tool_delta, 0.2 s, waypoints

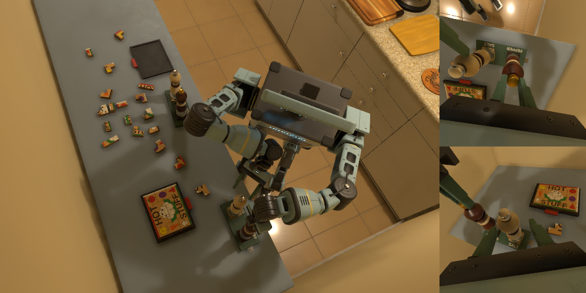R 230 1299 436, -45 64 -62, -81 -1 58, 67. L 264 1280 303, 0 100 0, 37 0 -93, 24. Base. Camera 1514, 9 90 44, 99 -10 0

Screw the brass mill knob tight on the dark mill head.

R500500500 L500500501500500500510
